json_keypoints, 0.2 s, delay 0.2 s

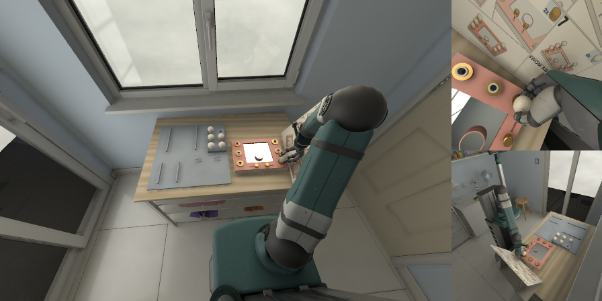R 475 -198 842, 14 58 -80, -17 -78 -60, 33, tips 15 22 124, 24 70 125, 6 70 125. Base. Head -5 52. Camera 15 166 1528, 61 -6 -79, -9 -100 0
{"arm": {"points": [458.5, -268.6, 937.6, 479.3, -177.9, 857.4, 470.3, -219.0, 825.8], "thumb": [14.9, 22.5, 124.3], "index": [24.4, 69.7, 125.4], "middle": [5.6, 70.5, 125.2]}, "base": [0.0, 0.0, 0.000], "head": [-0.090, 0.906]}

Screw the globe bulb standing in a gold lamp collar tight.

{"arm": {"points": [407.3, -226.3, 937.7, 486.9, -190.6, 853.3, 459.4, -203.0, 830.5], "thumb": [17.4, 40.2, 120.2], "index": [22.9, 61.3, 123.4], "middle": [5.8, 61.4, 122.3]}}
